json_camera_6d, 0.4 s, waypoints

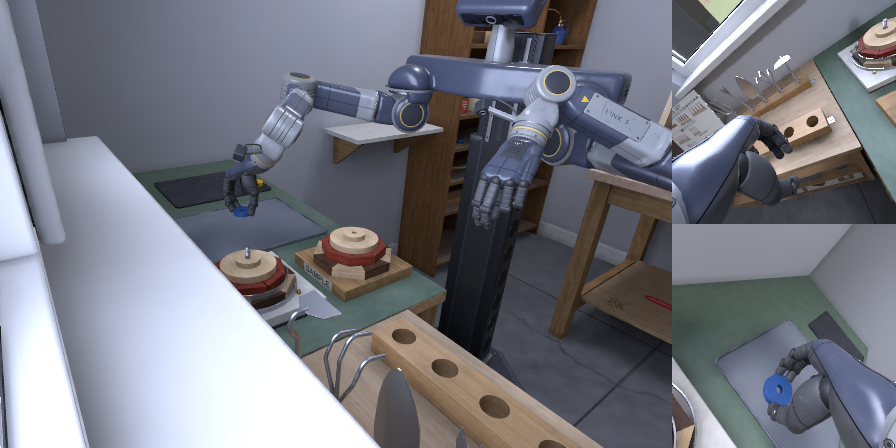R -220 -38 1026, -4 90 43, -84 -26 47, 35, tips 15 21 124, 25 71 125, 6 71 125, -10 43 56, -22 42 51. L 272 -13 765, -4 91 42, 67 -29 69, 30, tips 15 -24 124, 24 -69 125, 7 -70 125, -10 -40 66, -22 -39 59. Base. Camera 533, 4 -91 -42
{"right": {"position": [-0.220, -0.038, 1.026], "rotation": [-0.538, 0.342, -0.771, -0.842, -0.260, 0.473], "gripper": 0.035, "thumb": [0.015, 0.021, 0.124], "index": [0.025, 0.071, 0.125], "middle": [0.006, 0.071, 0.125], "ring": [-0.010, 0.043, 0.056], "little": [-0.022, 0.042, 0.051]}, "left": {"position": [0.272, -0.013, 0.765], "rotation": [-0.745, -0.308, 0.592, 0.665, -0.290, 0.688], "gripper": 0.030, "thumb": [0.015, -0.024, 0.124], "index": [0.024, -0.069, 0.125], "middle": [0.007, -0.070, 0.125], "ring": [-0.010, -0.040, 0.066], "little": [-0.022, -0.039, 0.059]}, "base": [0.000, 0.000, 0.000]}

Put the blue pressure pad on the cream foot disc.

{"right": {"position": [-0.189, 0.004, 0.886], "rotation": [-0.258, 0.396, -0.881, -0.965, -0.146, 0.217], "gripper": 0.020, "thumb": [0.019, 0.057, 0.111], "index": [0.021, 0.052, 0.119], "middle": [0.005, 0.054, 0.119], "ring": [-0.011, 0.042, 0.056], "little": [-0.022, 0.042, 0.051]}, "left": {"position": [0.272, -0.013, 0.765], "rotation": [-0.745, -0.307, 0.592, 0.666, -0.290, 0.687], "gripper": 0.030, "thumb": [0.015, -0.025, 0.124], "index": [0.024, -0.070, 0.125], "middle": [0.007, -0.070, 0.125], "ring": [-0.010, -0.040, 0.066], "little": [-0.021, -0.039, 0.059]}, "base": [0.000, 0.000, 0.000]}
